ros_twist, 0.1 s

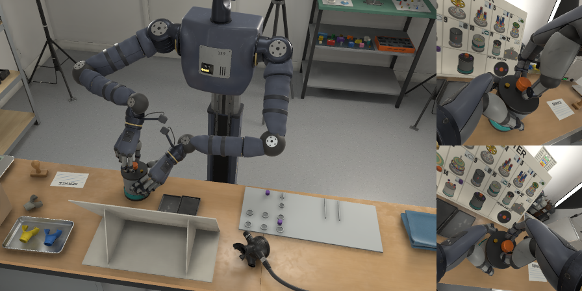R 493 -188 141, -1 0 -100, 100 -6 -1, 34, tips 15 22 124, 23 71 125, 7 72 125, -10 40 66, -21 39 60. L 491 -183 76, 14 -83 -55, -99 -17 1, 96, tips 15 8 124, 21 -104 125, 4 -100 125, -12 -101 121, -28 -101 104. Base. Camera 1375 335 1112, -73 -18 -66, -26 96 3

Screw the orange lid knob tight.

right_twist: {linear: {x: -0.005, y: -0.002, z: -0.004}, angular: {x: 0.00, y: 0.00, z: 1.93}}
right_gripper: {position: 0.034}
right_thumb: {thumb_x: 0.000, thumb_y: 0.000, thumb_z: 0.000}
right_index: {index_x: 0.000, index_y: 0.000, index_z: 0.000}
right_middle: {middle_x: 0.000, middle_y: 0.000, middle_z: 0.000}
right_ring: {ring_x: 0.000, ring_y: 0.000, ring_z: 0.000}
right_little: {little_x: 0.000, little_y: 0.000, little_z: 0.000}
left_twist: {linear: {x: 0.001, y: 0.000, z: -0.005}, angular: {x: 0.00, y: 0.00, z: 0.00}}
left_gripper: {position: 0.077}
left_thumb: {thumb_x: 0.000, thumb_y: -0.026, thumb_z: -0.002}
left_index: {index_x: 0.000, index_y: 0.000, index_z: 0.000}
left_middle: {middle_x: 0.000, middle_y: 0.023, middle_z: 0.000}
left_ring: {ring_x: 0.000, ring_y: 0.027, ring_z: 0.000}
left_little: {little_x: 0.005, little_y: 0.013, little_z: 0.005}
cmd_vel: {linear: {x: 0.000, y: 0.000}, angular: {z: 0.00}}
